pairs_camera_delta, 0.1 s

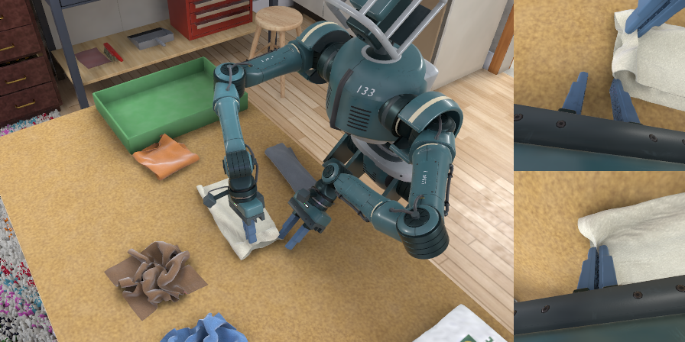R -15 168 1219, 14 88 46, -44 -36 82, 2. L 76 176 1240, -59 78 21, -46 -55 70, 32. Base. Camera 999, 1 -73 -69

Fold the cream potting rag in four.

R: position x=+3 y=+3 z=+1 rotation rx=+2.2 ry=-0.9 rz=+1.0 grip=+1 | L: position x=+3 y=+0 z=-6 rotation rx=+0.6 ry=-0.2 rz=+0.3 | base forward=+0 left=+0 turn_left=+0.0
